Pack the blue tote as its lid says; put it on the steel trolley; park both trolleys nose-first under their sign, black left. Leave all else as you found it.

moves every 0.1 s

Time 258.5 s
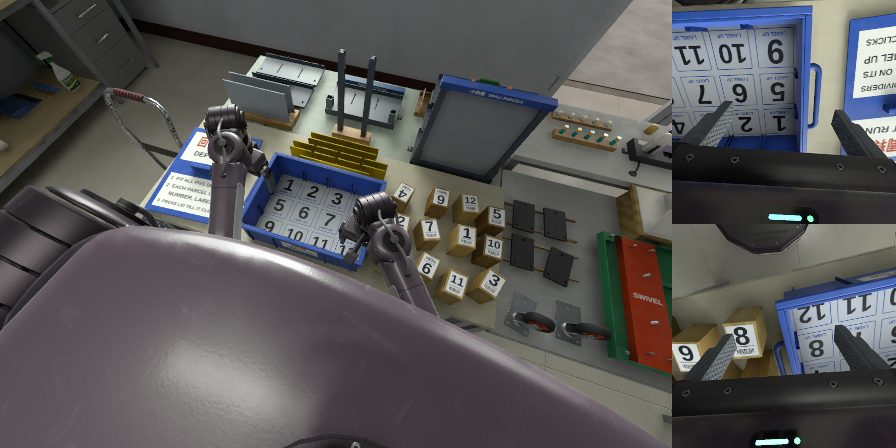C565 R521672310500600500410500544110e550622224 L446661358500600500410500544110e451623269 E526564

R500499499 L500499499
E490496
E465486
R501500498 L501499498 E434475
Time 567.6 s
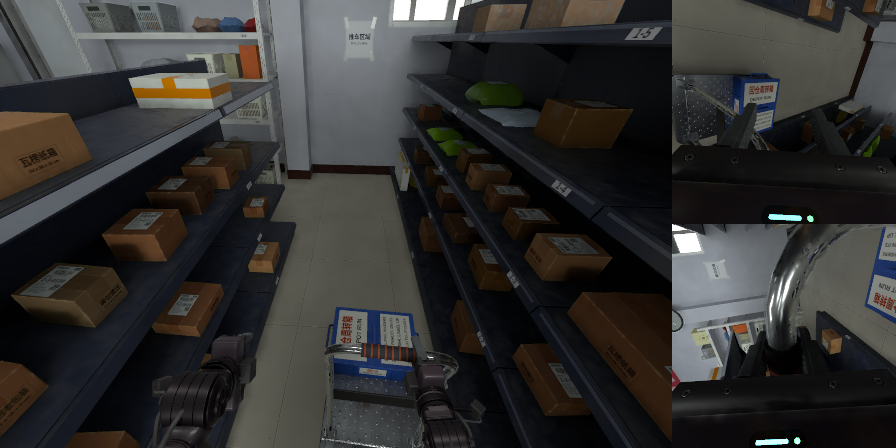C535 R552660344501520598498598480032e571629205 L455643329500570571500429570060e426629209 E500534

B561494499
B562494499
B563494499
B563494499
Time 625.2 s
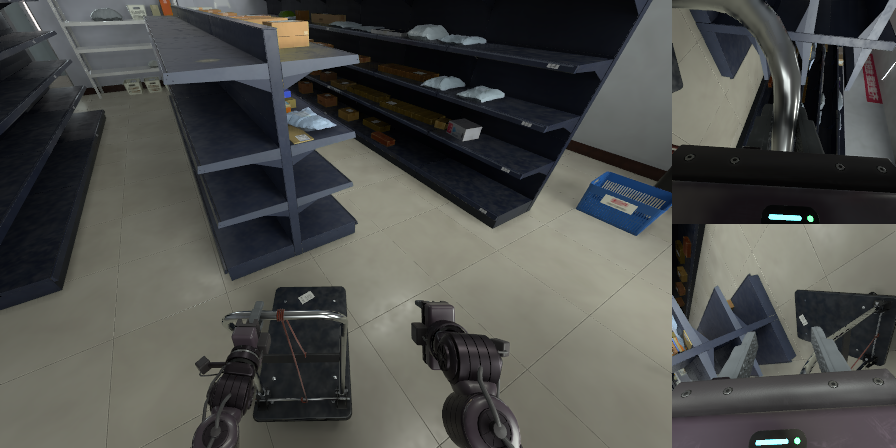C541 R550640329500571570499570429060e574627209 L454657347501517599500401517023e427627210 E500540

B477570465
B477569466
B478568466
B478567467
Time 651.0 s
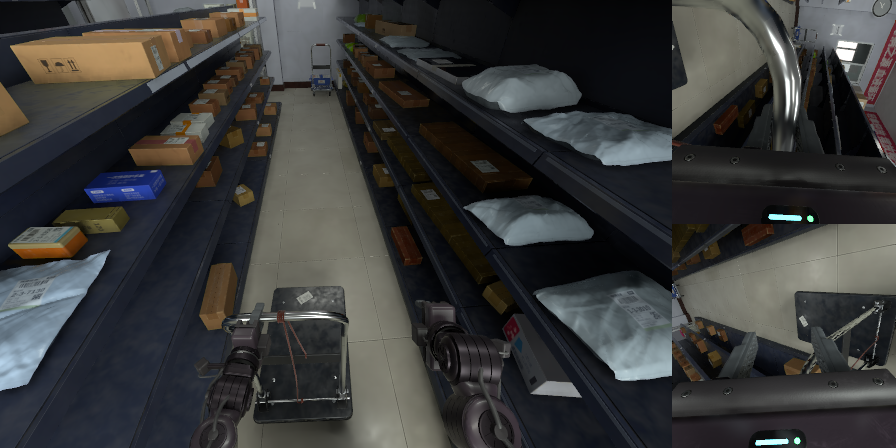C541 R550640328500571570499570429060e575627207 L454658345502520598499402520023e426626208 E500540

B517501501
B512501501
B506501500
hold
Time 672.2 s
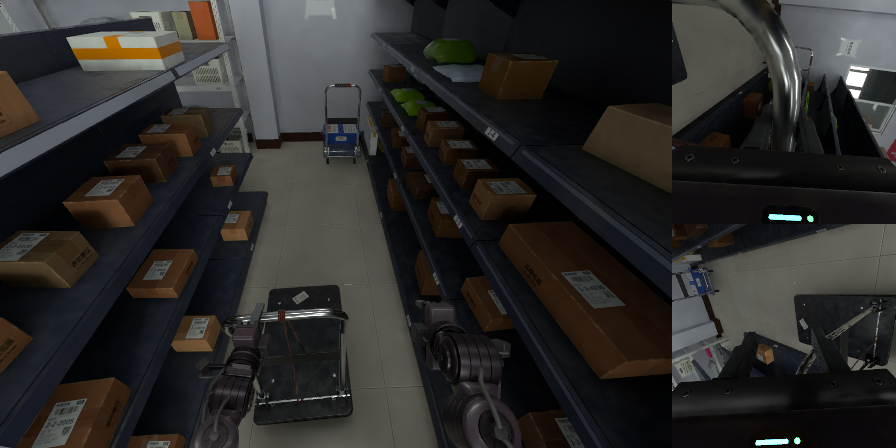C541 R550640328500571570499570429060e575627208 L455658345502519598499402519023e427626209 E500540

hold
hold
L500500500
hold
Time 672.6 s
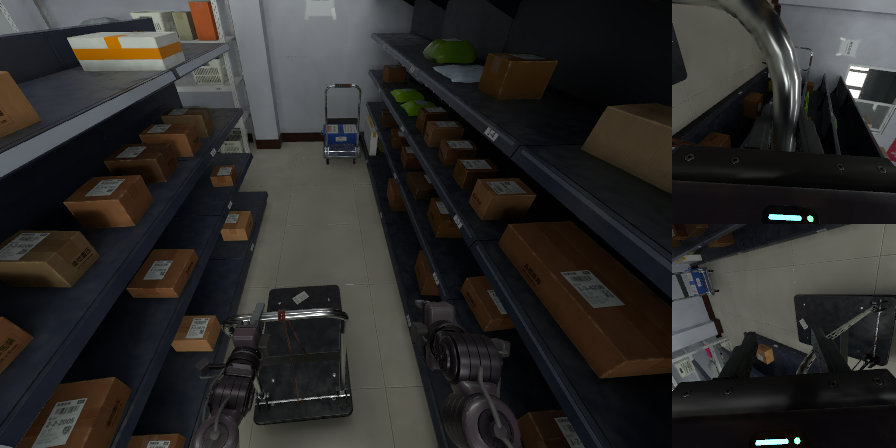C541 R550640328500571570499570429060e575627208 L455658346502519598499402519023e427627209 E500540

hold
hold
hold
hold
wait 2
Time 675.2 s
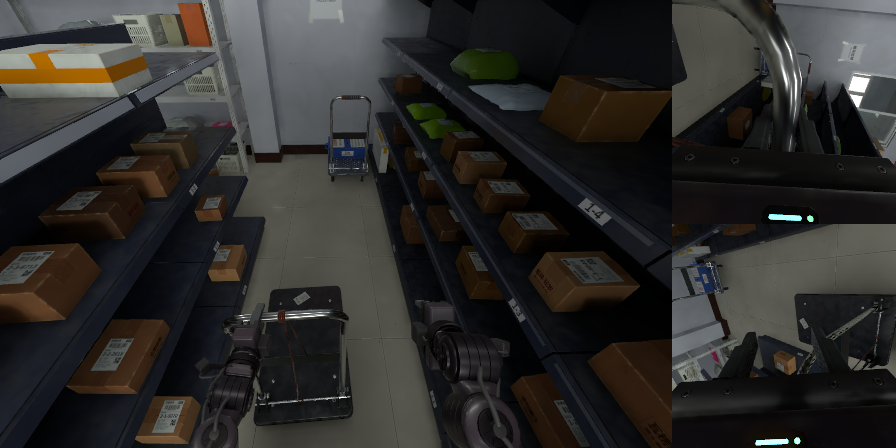C541 R550640329500571570499570429060e575627209 L455658346502520598499402520023e427626209 E500540

B562503501
B560503502
B558503502
B556503501
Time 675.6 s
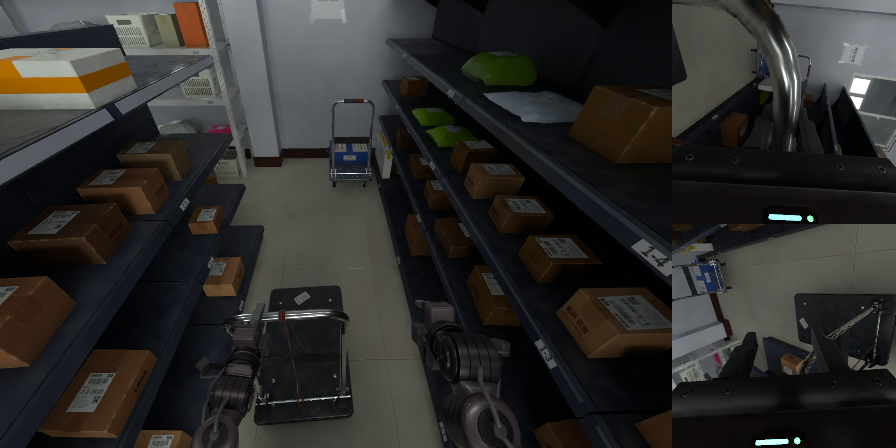C541 R550640328500571570499570429060e575627208 L455658346503519598499402520023e427626209 E500540

B553503501
B549503501
B545503501
B541502501
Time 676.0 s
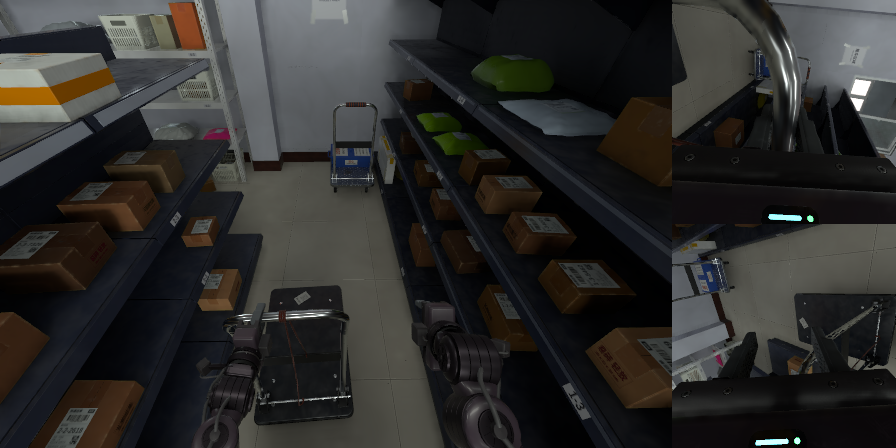C541 R550640328500571570499570429060e575627208 L455658345503519598499402519023e427626208 E500540

B537502501
B532502501
B527502501
B522501501
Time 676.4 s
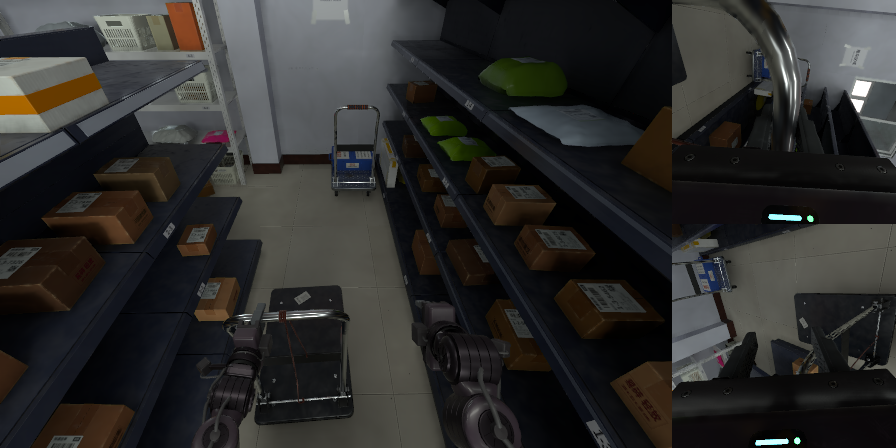C541 R550640328500571570499570429060e575627207 L456658345503519598499402519023e427626208 E500540

B517501501
B511501500
B505500500
hold
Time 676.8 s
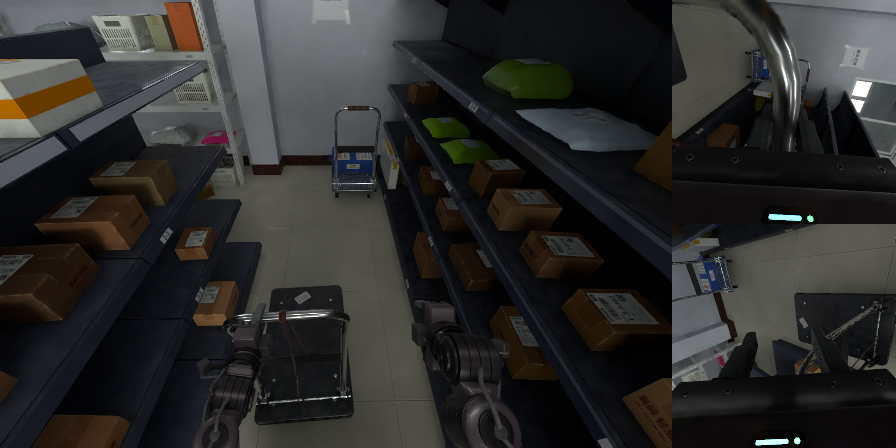C541 R550640328500571570499570429060e575627207 L456658345503519598499402519023e427626208 E500540

hold
hold
hold
L499500500500500500500
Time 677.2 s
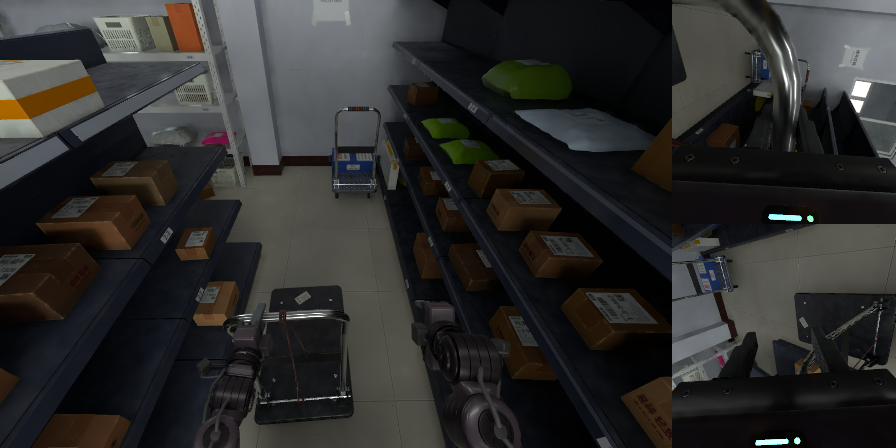C541 R550640328500571570499570429060e575627208 L456658346503519598499402519023e427627209 E500540

hold
hold
hold
hold
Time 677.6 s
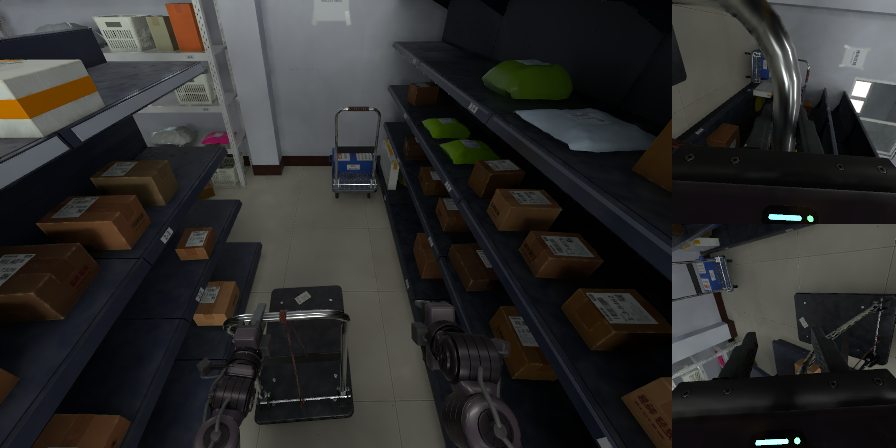C541 R550640328500571570499570429060e575627208 L456658346503519598499402519023e427627209 E500540

hold
hold
hold
B502500500
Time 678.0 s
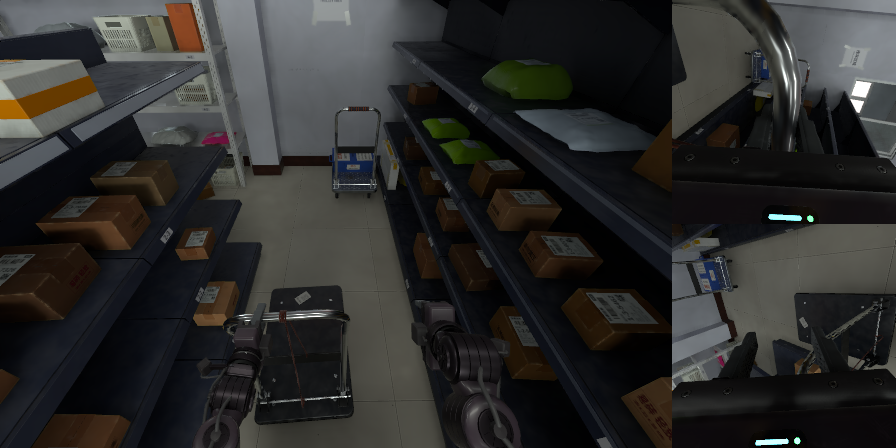C541 R550640329500571570499570429060e575627208 L456658346503519598499402519023e427627209 E500540

B506500500
B512500500
B518500501
B524500501
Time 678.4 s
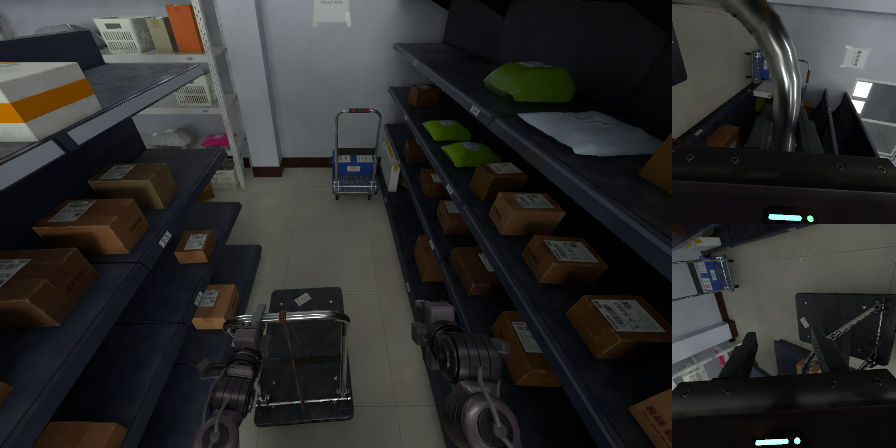C541 R550640329500571571499571429060e575627208 L456658346503520598499402520023e427627208 E500540

B530500501
B535500501
B539500501
B544500502
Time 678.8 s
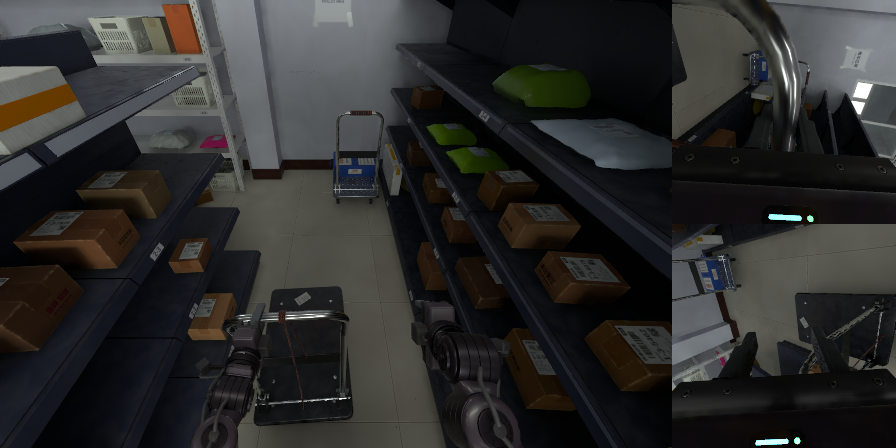C541 R550640329500571571499571429060e575627206 L455658346503519598499402520023e427626207 E500540

B548500502
B551500502
B554500501
B557500502
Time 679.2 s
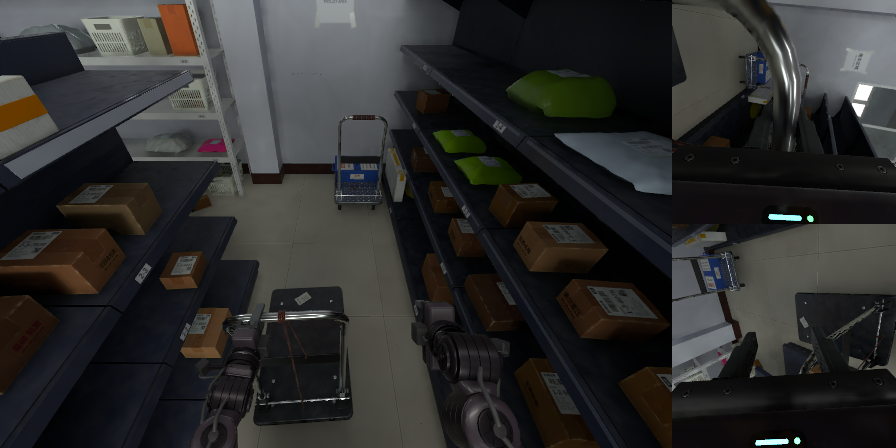C541 R550640329500571570499570429060e575627206 L455658346503519598499402519023e427626206 E500540

B560500502
B562500502
B562500502
B563500503
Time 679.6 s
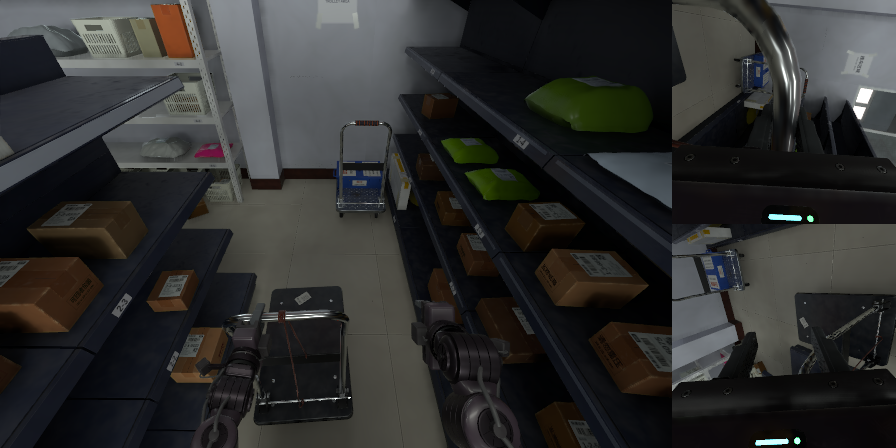C541 R550640329500571570499570429060e575627205 L455658346503519598499402519023e427626206 E500540

B564500503
B564500502
B562500502
B560500502
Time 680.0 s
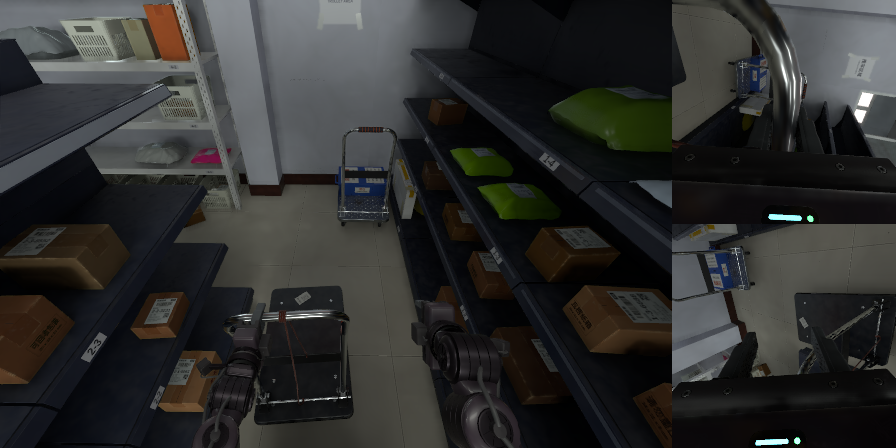C541 R550640328500571570499570429060e575627205 L455658346502519598499402519023e427626205 E500540

B559500503
B557500503
B554500502
L499500500 B550500502
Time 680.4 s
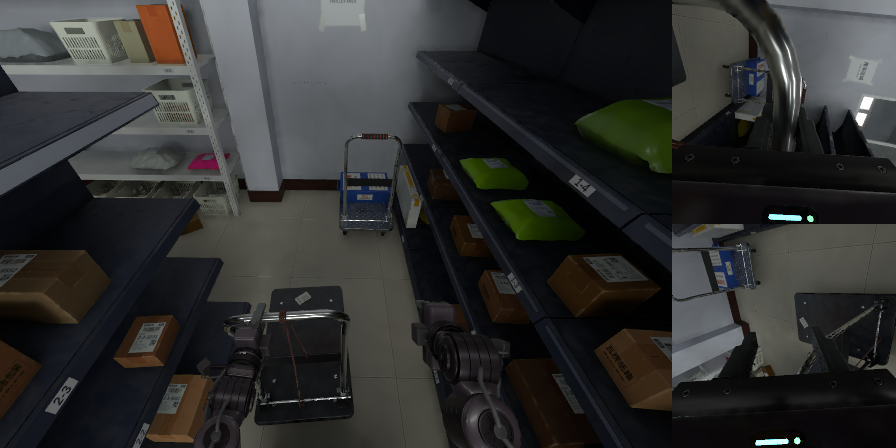C541 R550640328500571570499570429060e575627205 L456658345502519598499402519023e427627206 E500540

B546500502
B542500502
B538500501
B533500501
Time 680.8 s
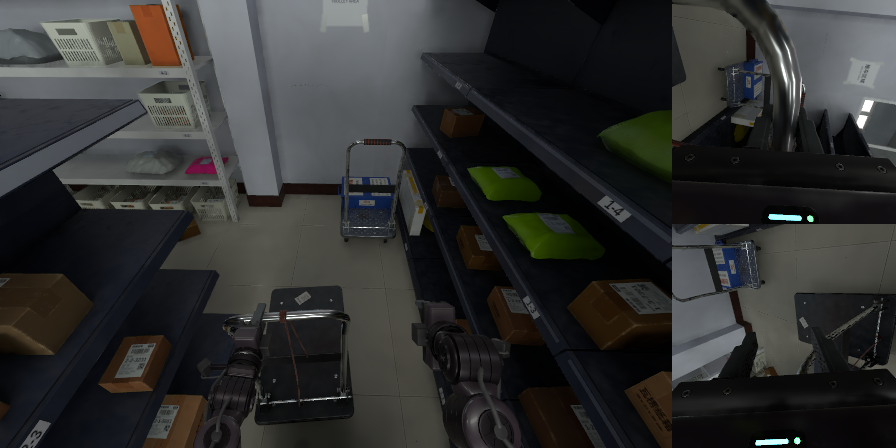C541 R550640328500571570499570429060e575627206 L456658345502519598499402519023e427627207 E500540

B528500501
B522500501
B516500501
B511500500
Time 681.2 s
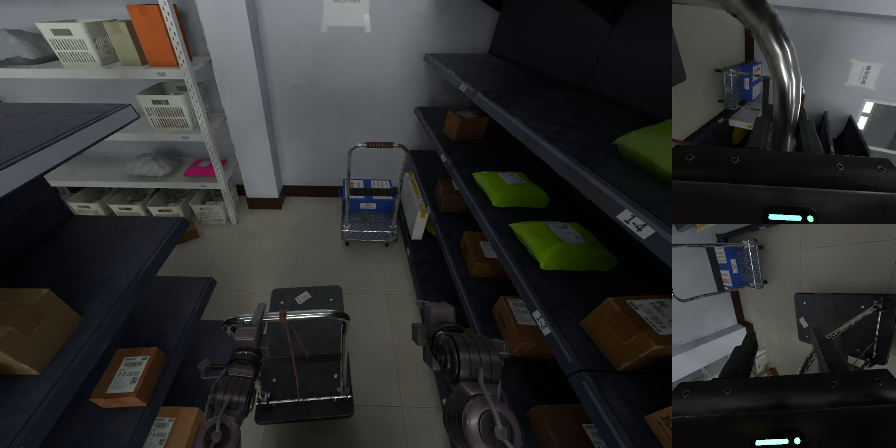C541 R550640328500571570499570429060e575627207 L456658345502519598499402519023e427627208 E500540

hold
hold
hold
hold
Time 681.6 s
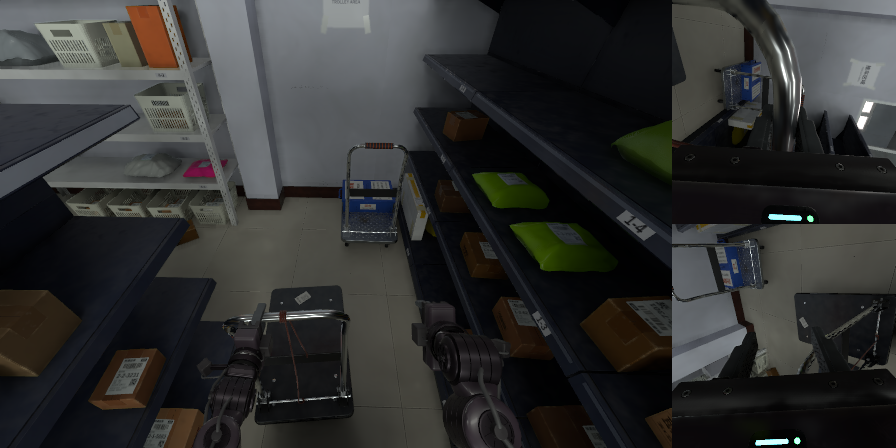C541 R550640328500571571499571429060e575627208 L456658346502519598499402519023e427627209 E500540

hold
L500500500500500500500
hold
hold
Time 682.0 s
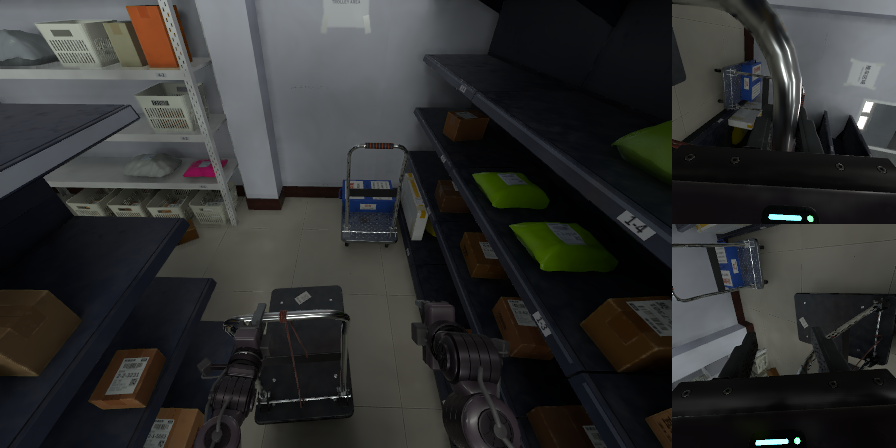C541 R550640328500571570499570429060e575627208 L456658346502519598499402519023e427627209 E500540

hold
hold
hold
hold
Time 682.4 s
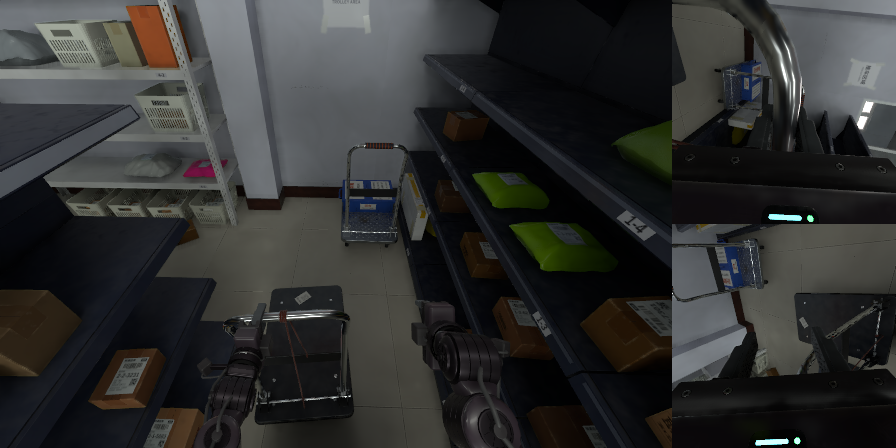C541 R550640328500571570499570429060e575627208 L456658346502519598499402519023e427627209 E500540

hold
hold
hold
B504500500
B510499501
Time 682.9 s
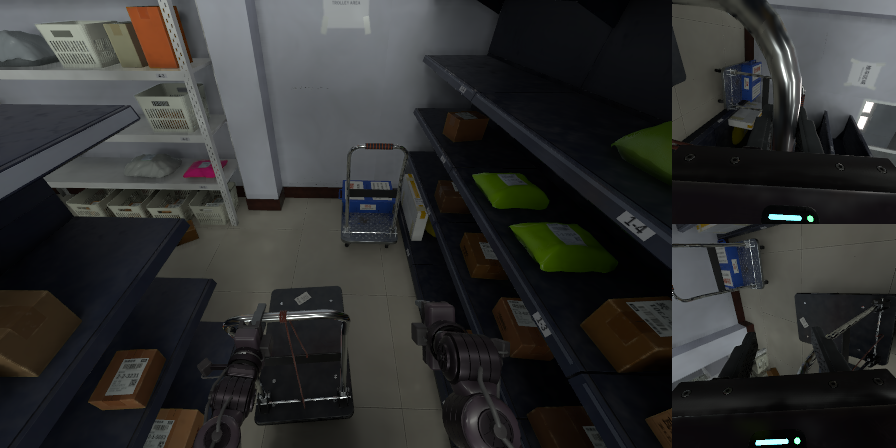C541 R550640329500571571499571429060e575627209 L456658346502519598499402519023e427627209 E500540

B518498503
B525498503
B531497504
B537497505
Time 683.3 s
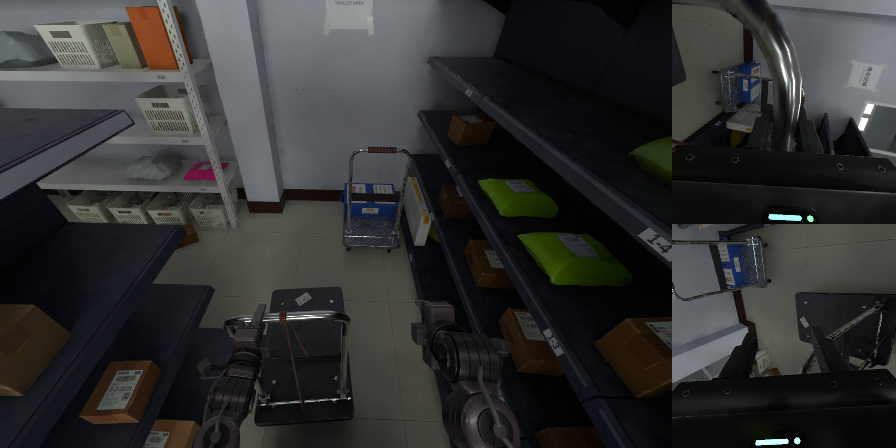C541 R550640329500571571499571429060e575627207 L456658346503519598499402519023e427627208 E500540

B542496505
B547496506
B551495507
B554495507
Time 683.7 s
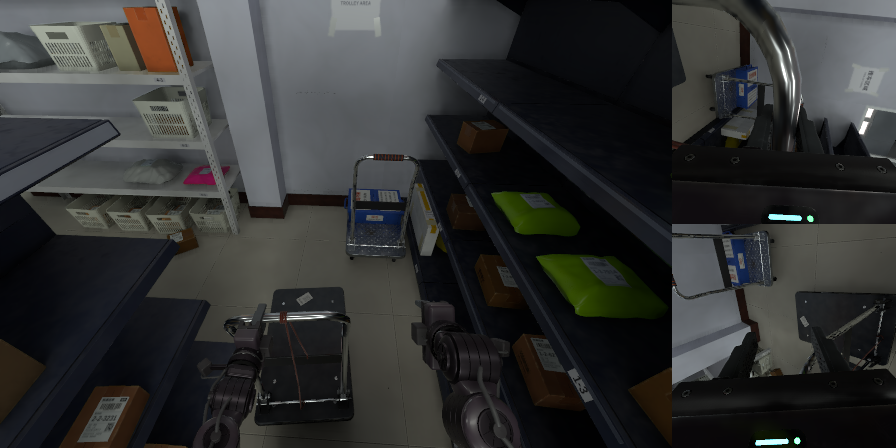C541 R550640329500571571499571429060e574627206 L456658346503519598499402519023e427627207 E500540

L499500502 B557495507
B560495508
B562495508
B562494508
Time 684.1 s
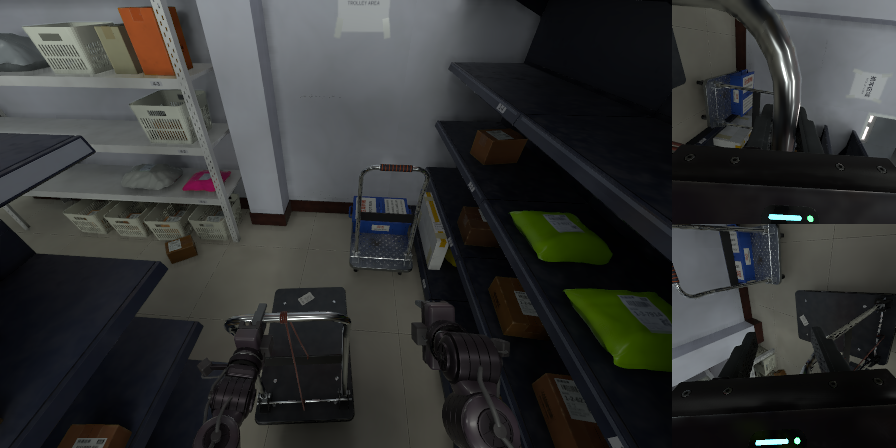C541 R550640329500571570499570429060e574627205 L456658346503519598499402519023e426627206 E500540

B562494508
B562495508
B560495508
B557495508
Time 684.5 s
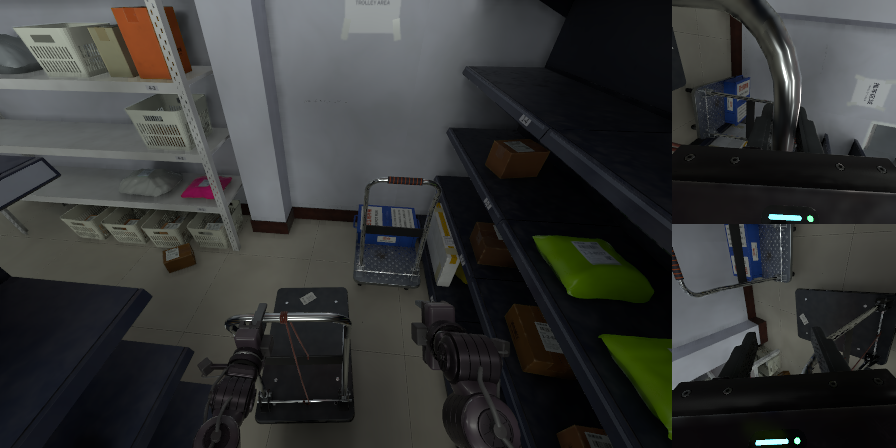C541 R550640328500571570499570429060e574627205 L456658345503519598499402519023e426627206 E500540

B554495507
B550496507
B546496506
B541496505
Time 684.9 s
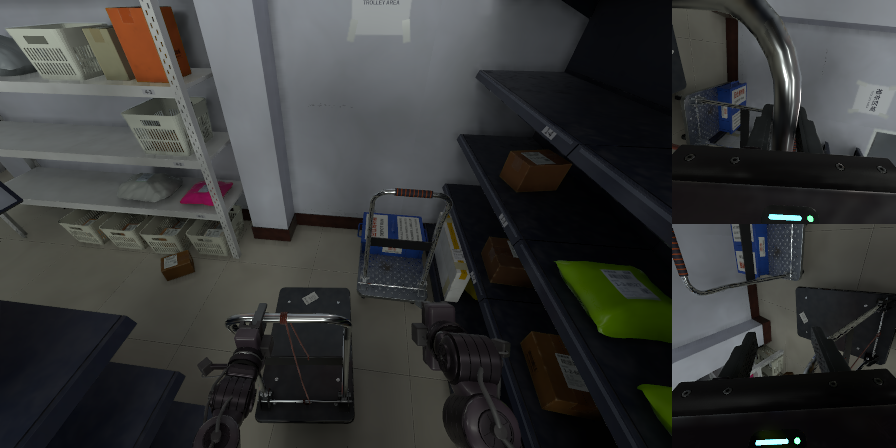C541 R550640328500571570499570429060e574627205 L456658345503519598500402519023e426626206 E500540

B536497505
B530498504
B524498503
B517498502
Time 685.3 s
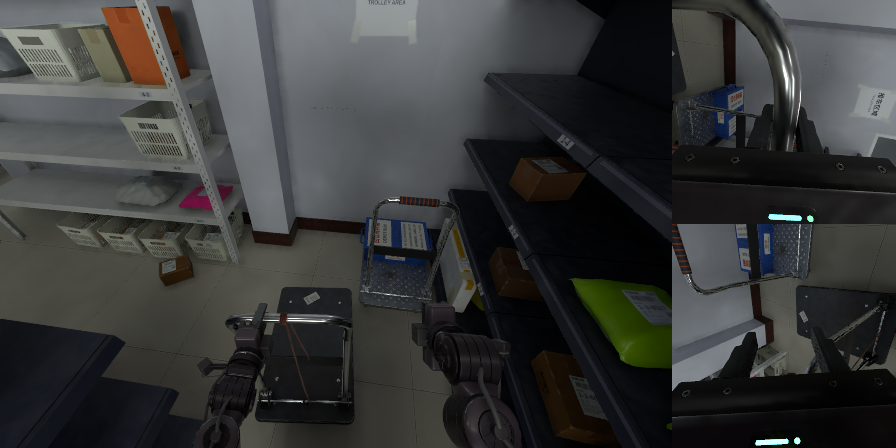C541 R550640328500571570499570429060e575627206 L456658345503519598500402519023e427626207 E500540

B510499502
hold
hold
hold
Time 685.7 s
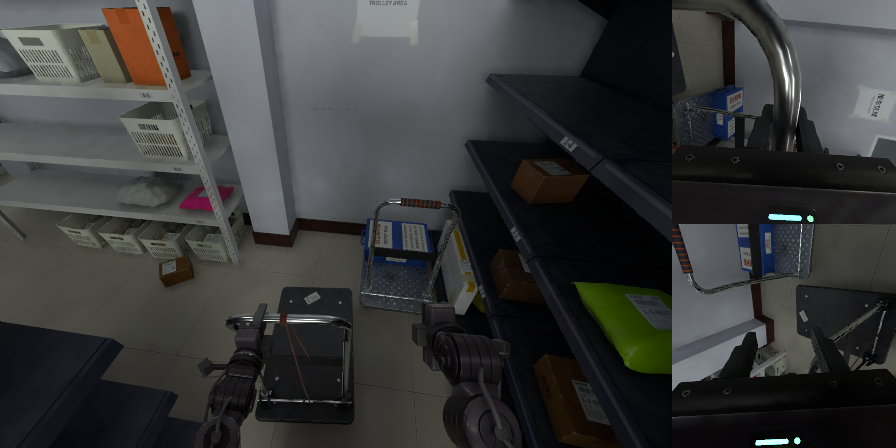C541 R550640328500571570499570429060e575627208 L456658345503519598500402519023e427627209 E500540

hold
hold
L499500500500500500500
hold
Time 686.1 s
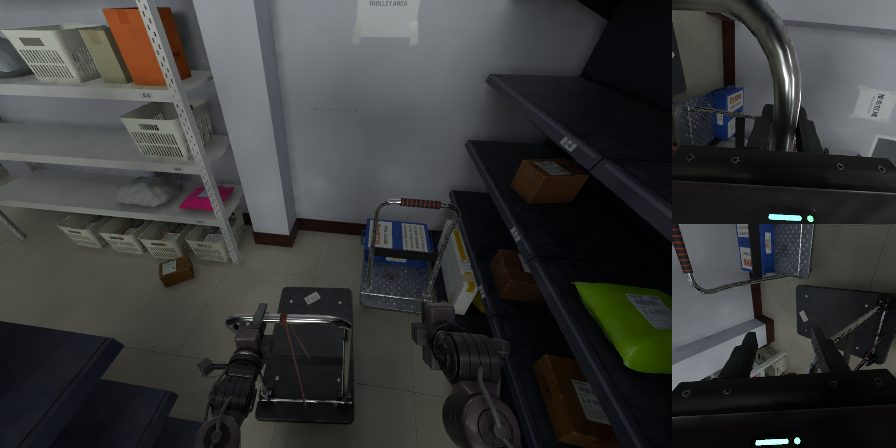C541 R550640328500571570499570429060e575627208 L456658346503519598500402519023e427627209 E500540

hold
hold
hold
hold
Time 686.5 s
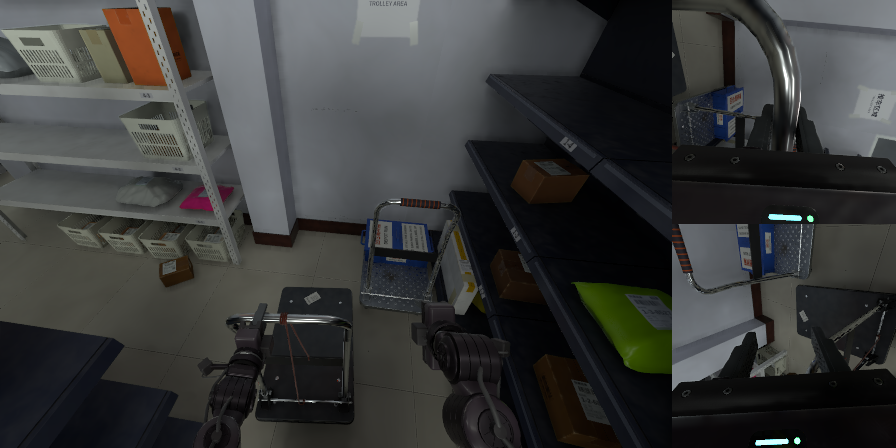C541 R550640328500571570499570429060e575627208 L456658346503519598500402519023e427627209 E500540

hold
hold
hold
hold
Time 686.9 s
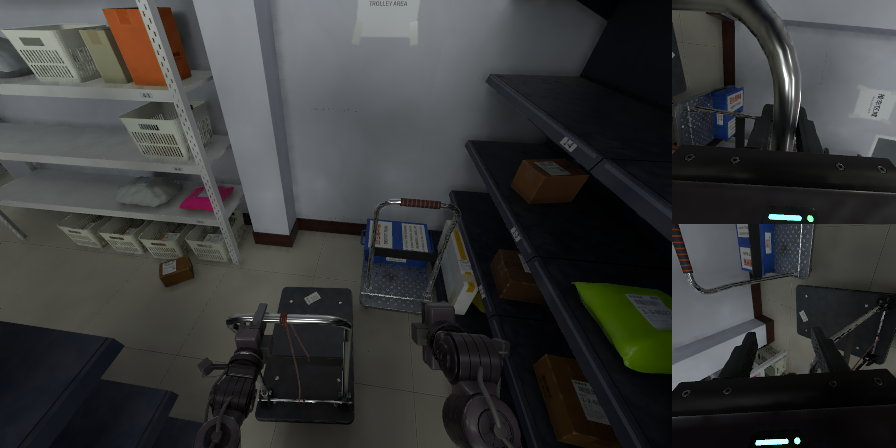C541 R550640328500571570499570429060e575627208 L456658346503519598500402519023e427627209 E500540

hold
hold
hold
hold
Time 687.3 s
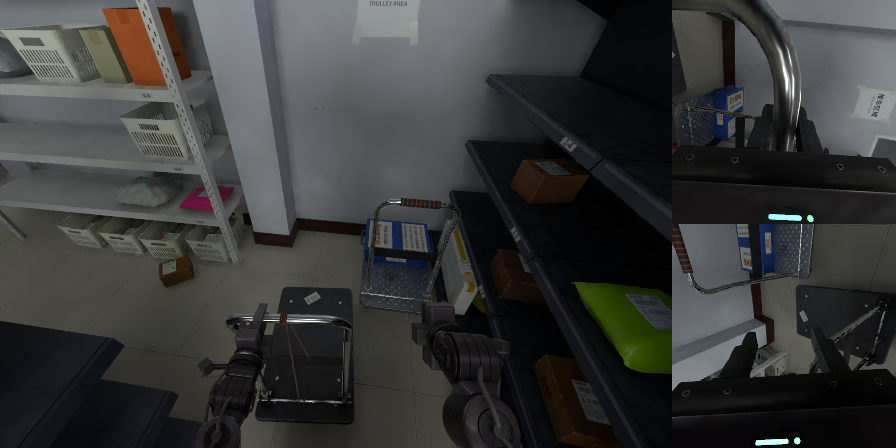C541 R550640328500571570499570429060e575627208 L456658346503519598500402519023e427627209 E500540

hold
hold
hold
hold
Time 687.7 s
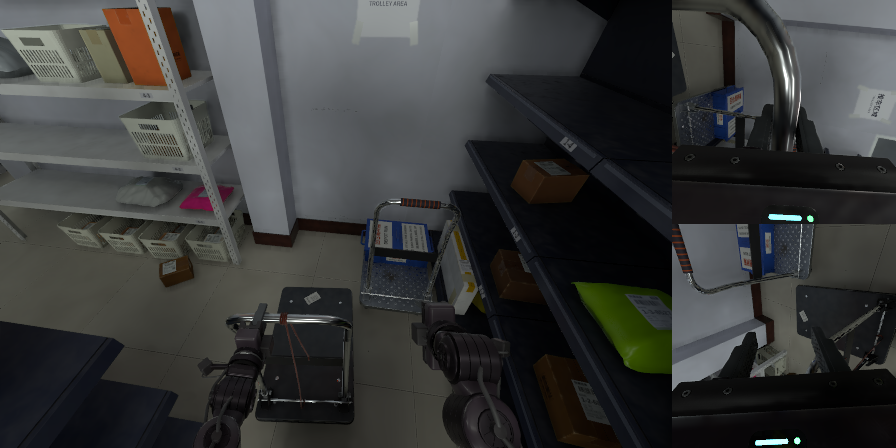C541 R550640328500571570499570429060e575627208 L456658346503519598500402519023e427627209 E500540

B505500500
B513500500
B522500501
B530501501
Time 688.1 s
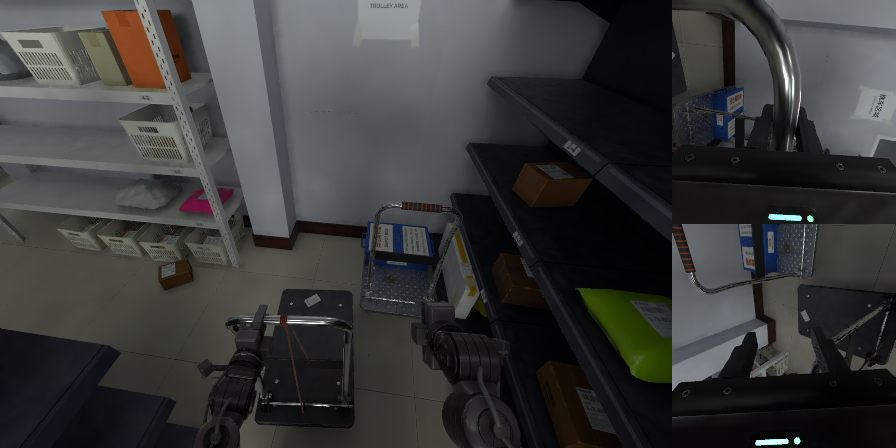C541 R550640329500571571499571429060e575627208 L457658346504520598500402520023e427627208 E500540

B538501500
B544501500
B549500501
B553501502
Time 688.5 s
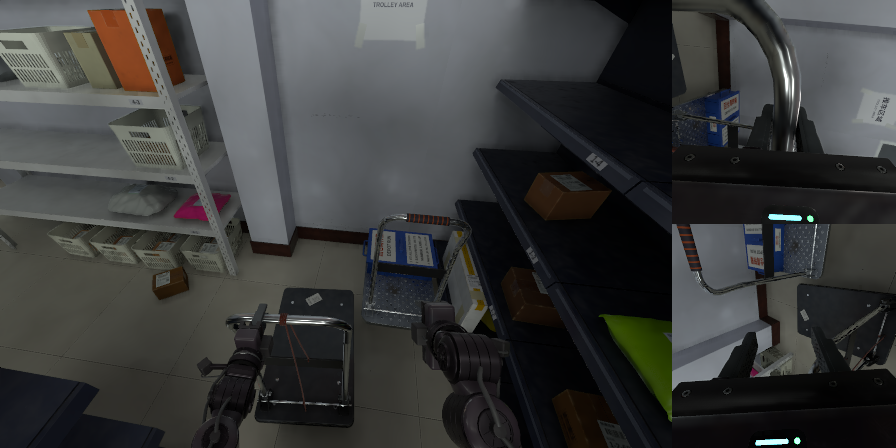C541 R550640329500571571499571429060e575627206 L456658346504519598501402519023e426626206 E500540

B557501502
L500500501 B559501501
B560501501
B560501501
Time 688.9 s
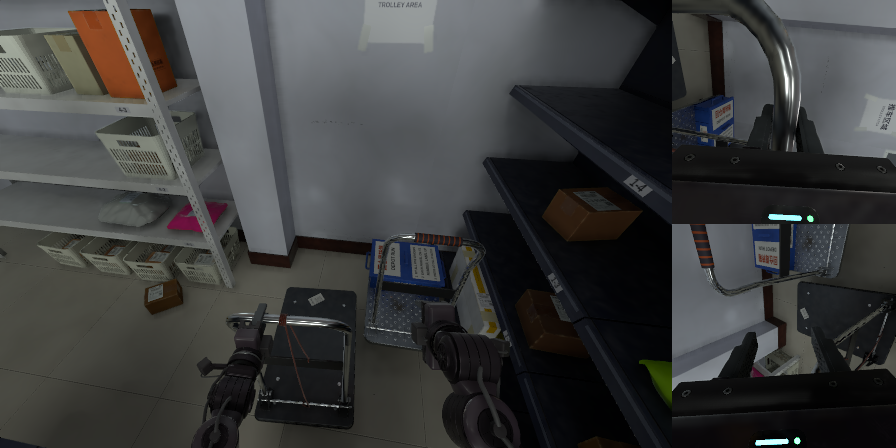C541 R550640329500571570499570429060e575627205 L456658346504519598501402519023e426626206 E500540

B559501501
B556500501
R500499498 B553500501
B549501501
